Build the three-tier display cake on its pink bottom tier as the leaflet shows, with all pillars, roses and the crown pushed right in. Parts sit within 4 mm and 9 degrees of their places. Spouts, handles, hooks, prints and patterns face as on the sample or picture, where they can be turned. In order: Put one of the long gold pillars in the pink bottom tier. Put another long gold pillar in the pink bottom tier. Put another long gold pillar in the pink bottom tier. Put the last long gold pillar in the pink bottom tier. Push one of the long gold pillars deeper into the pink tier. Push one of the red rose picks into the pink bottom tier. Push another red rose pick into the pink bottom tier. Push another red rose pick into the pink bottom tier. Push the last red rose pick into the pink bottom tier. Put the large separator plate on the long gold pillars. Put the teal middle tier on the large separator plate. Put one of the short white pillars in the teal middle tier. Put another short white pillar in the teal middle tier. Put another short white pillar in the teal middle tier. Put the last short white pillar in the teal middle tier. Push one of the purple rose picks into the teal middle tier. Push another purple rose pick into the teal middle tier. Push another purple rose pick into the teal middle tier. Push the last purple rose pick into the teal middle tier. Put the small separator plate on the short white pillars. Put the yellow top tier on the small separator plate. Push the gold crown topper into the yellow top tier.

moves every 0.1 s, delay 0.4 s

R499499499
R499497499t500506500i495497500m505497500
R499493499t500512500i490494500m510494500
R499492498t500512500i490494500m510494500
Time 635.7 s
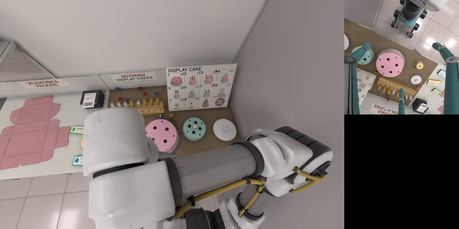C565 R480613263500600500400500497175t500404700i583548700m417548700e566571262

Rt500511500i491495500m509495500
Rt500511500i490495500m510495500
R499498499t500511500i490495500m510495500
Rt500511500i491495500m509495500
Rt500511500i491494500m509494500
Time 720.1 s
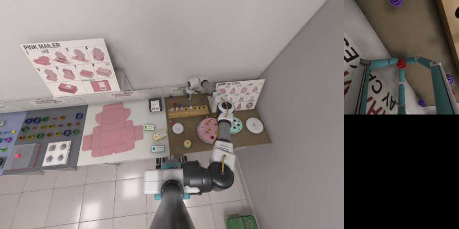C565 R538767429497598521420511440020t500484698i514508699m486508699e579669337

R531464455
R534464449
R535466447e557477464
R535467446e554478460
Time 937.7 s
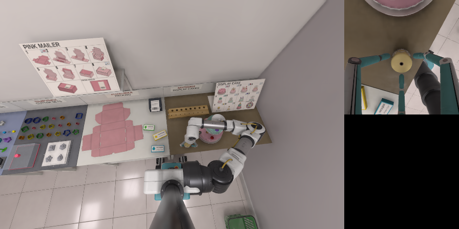C565 R531763309500600500496500400070t500459699i536520699m464521699e618679307

Rt500508500i493496500m507496500
Rt500505500i496498500m509495500
Rt500505500i496498500m504498500
Rt500501500i499500500
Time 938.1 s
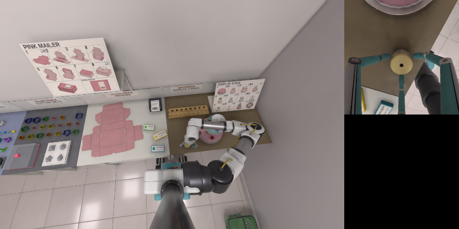C565 R531764309500600500497500400069t500459699i536520699m464521699e618679307

Rt500508498i491495498m507496498
Rt500513497i483490496m516491496
Rt500517496i478487494m521488494
R499498499
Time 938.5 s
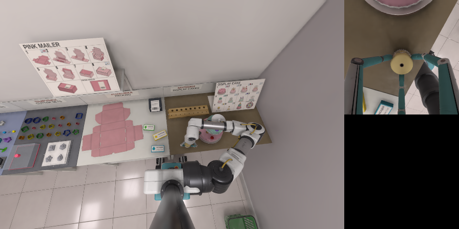C565 R531764309500600500497500400057t500466699i531518699m470517699e618679307

R499491499
R499482499
R500466500500499500500e505482501
R501452500e506475502
R504440502500498499500e509468502
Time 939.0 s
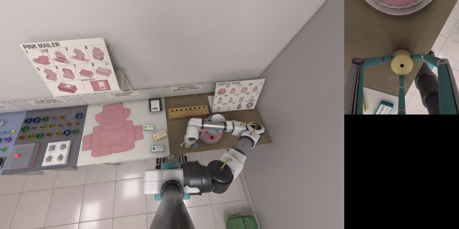C565 R531764309500600500497500400052t500468699i529517699m472516699e618679307

R506434503500497500500
R511432506500497499500
R516432508500497500500
R520433511500497500500
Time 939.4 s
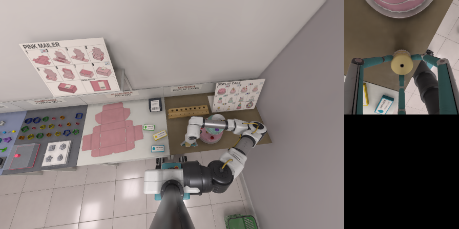C565 R531753310500600500497500400052t500468699i529517699m472516699e620672308

R524435513500496500500
R529437515500496499500
R533440518499496499500
R537444520499496499500
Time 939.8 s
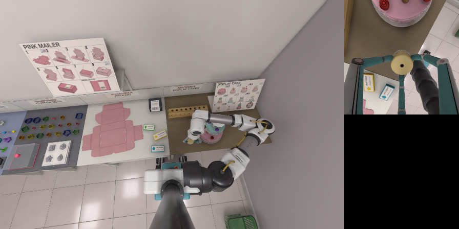C565 R535731312500600500500500400052t500468699i529517699m472516699e624661306

R540448522500496500500
R544452524500496500500e520483462
R548457526e517486464
R551462528500497499500e515490466
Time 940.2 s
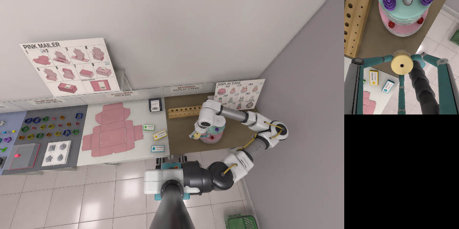C565 R545711318500600500505500400052t500468699i529517699m472516699e631652297

R553468529500497499500e513494470
R552476529
R547484526501498499500
R536494519
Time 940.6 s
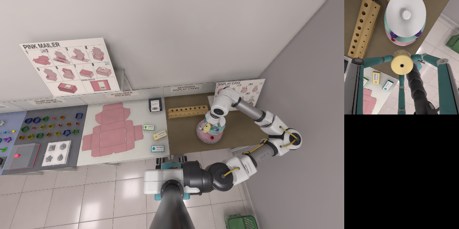C565 R560696326500600499509500400052t500468699i529517699m472516699e636647286

R523502512
R511504506
R503503502
hold
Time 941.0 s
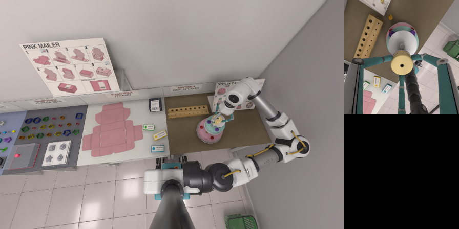C565 R576689336500600500512500401052t500468699i529517699m472516699e638647280

hold
hold
hold
R498501499
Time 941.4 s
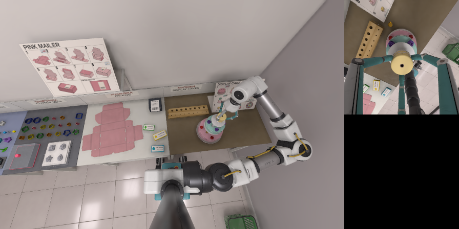C565 R581690338500600500512500401052t500468699i529517699m472516699e638647278

R498503500
R498505500
R498506500
R498506499
R498506499
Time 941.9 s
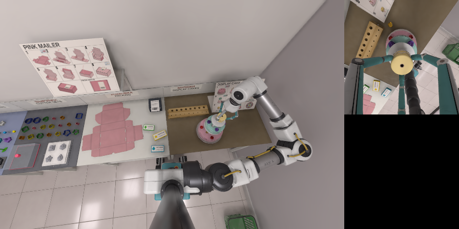C565 R581691338500600500512500401052t500468699i529517699m472516699e638647278

R499506499500499501500t500515497i480486494
R499506499
R499506499
R498506499500500500500
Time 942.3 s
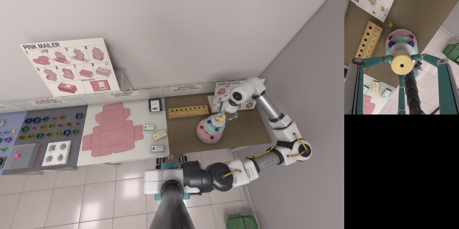C565 R581693338501600500512500401052t500468699i529517699m472516699e639648278

R498507499
R498507499
R499506499
R499506499
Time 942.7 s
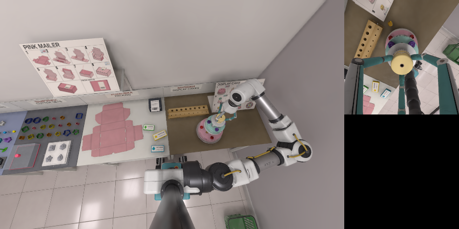C565 R581696339500600500513500401052t500468699i529516699m473516699e639648277

R499498499
hold
Rt500515497i479488494m518489495
hold
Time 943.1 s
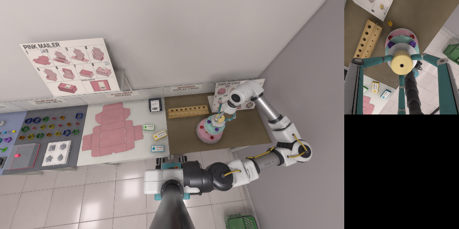C565 R581697339500600500513500401052t500468699i529516699m473516698e639649277

hold
hold
Rt500508499i489493498m511494498
Rt500501500i499499500m501499500
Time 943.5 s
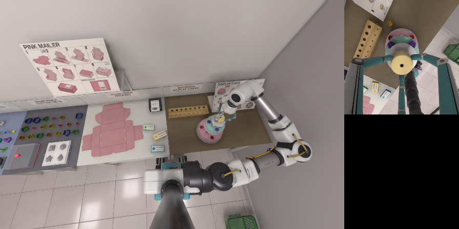C565 R581697339500600500513500401052t500468699i529516699m473516698e639649277

Rt500499500i501500500m499500500
Rt500499500i501501500m499501500
Rt500498500i501501500m499501500
Rt500498500i502501500m498501500
Rt500496500i503502500m497502500
Rm497502500
Rm497502500
Rt500499500
Rt500496500i503502500m496502500
hold
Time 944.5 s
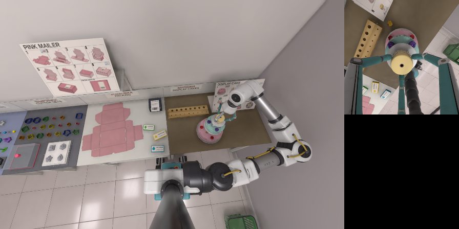C565 R581697339500600500513500401062t500463699i533519699m469518699e639649277

Rm497501501
hold
R499495499
R499487499
R499477500t500505501i496498501m505498500
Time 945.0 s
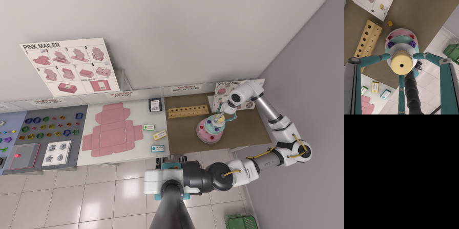C565 R581697339500600500513500401072t500458699i536521699m463521699e639649277

R500467502500501500500t500510501i492495501m509495500
R503466509500502500500t500504500i495497500m506497499
R509474521500504500500t500501500i499499500m501499500
R515490533500505500500t500504500i497498500m503498500
R520510542500506499500t500505500i496497500m504498500
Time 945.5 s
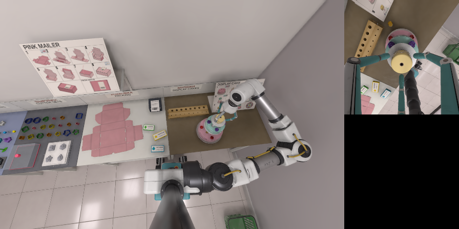C565 R581693339500600500513500401067t500461700i535520700m465520700e638648279

R522527546500507499500t500505500
R522540545500508499500t500505500i495497500m505497500
R520548542501509499500t500505499i494497499m505497499
R518553538501509499500t500511497i486492496m513492496
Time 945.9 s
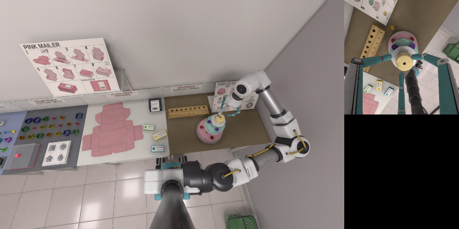C565 R584686346499600500509500400054t500467700i529517700m471517700e636647284

R516557533501509499500t500501500i498499500m501499500
R513560527501509500500t500498501i503502501m497502501e498512504
R511563522501509500500
R508565517502509500500
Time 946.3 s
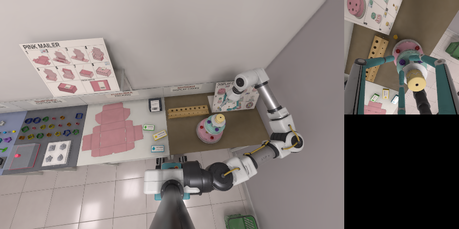C565 R591699361500600499500499400040t500473699i523513699m477513699e635651288

R506566513502508499500
R503568509501507499500
R502567504
R500564501501503500500
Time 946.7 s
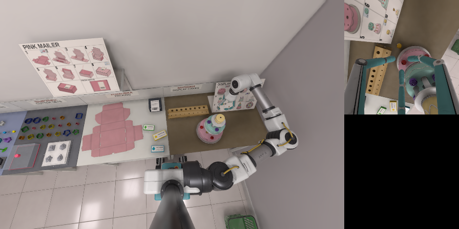C565 R596719370500600499489499401040t500474699i523513699m477513699e633655291

R500556499
R499543499
R499528499
R499514499
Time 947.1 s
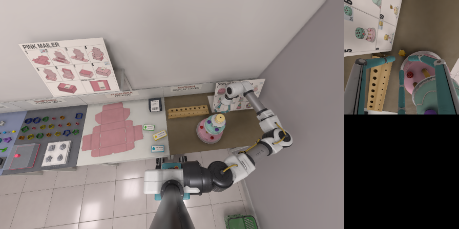C565 R598741373500600499482499402041t500473699i523513699m477514699e632661292

R499505499
hold
hold
hold
